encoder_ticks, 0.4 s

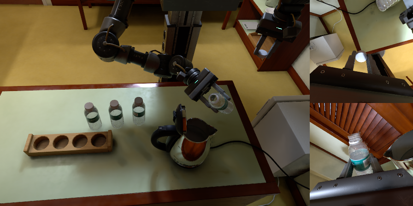R joints 53 29 -91 107 43 -35 -95, 632 -44 1054, 88 47 2, 36 -64 -68, 45. L joints 125 16 -113 107 -68 28 148, 487 124 1140, 0 0 -100, -53 -85 0, 31. Torso joints 789. Camera 998 -328 1568, -59 11 -80, 10 99 5
2648,2380,1017,3265,2540,1652,968,45,3469,2234,766,3269,1269,2370,3730,31,789

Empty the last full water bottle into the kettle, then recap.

2606,2343,976,3331,2656,1589,630,41,3470,2234,766,3269,1269,2370,3730,0,790
